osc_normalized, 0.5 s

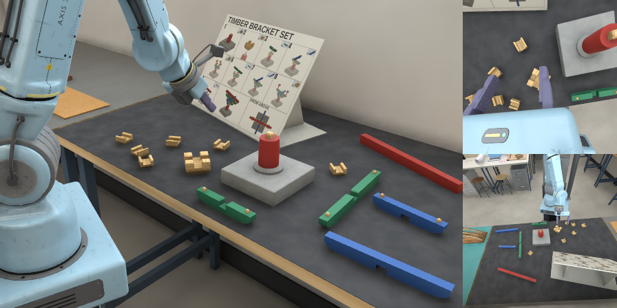R 471 130 977, 61 10 -78, 26 -96 9, 72. Base. Camera 14 -752 1352, 45 77 -45, 86 -50 0

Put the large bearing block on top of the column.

[-0.118, -0.050, -0.281, 0.145, 0.224, -0.545, -1.00, 0.000, 0.000, 0.000]
